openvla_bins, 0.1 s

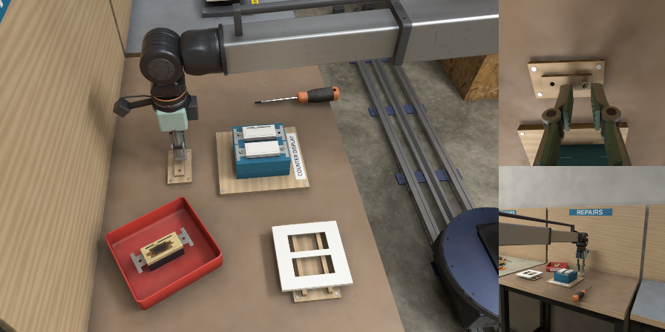R -143 -36 881, 0 64 77, -10 -77 63, 20. Base. Camera 700, 0 -63 -77

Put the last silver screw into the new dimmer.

128 129 129 128 128 128 52 128 128 128
